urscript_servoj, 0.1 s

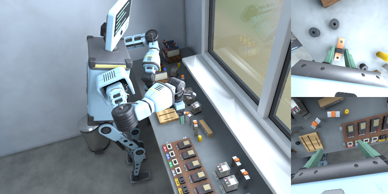R joints 29 104 -6 125 104 -85 32, 333 -436 204, 0 1 -100, 0 -100 -1, 110. L joints 115 -6 -117 114 -99 73 -10, 287 -28 19, 14 14 -98, 75 -67 1, 31. Torso joints 467. Base. Camera 96 -1275 1113, 7 76 -65, 96 -22 -15
servoj([0.5017, 1.8215, -0.1086, 2.1731, 1.8236, -1.4857, 0.5565]) # right
rq_move(0) # right
servoj([2.0034, -0.1035, -2.0417, 1.9947, -1.7213, 1.2822, -0.1824]) # left
rq_move(183) # left
set_torso([0.467])
set_base([0.000, 0.000, 0.0000])

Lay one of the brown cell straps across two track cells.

rq_move(255) # left
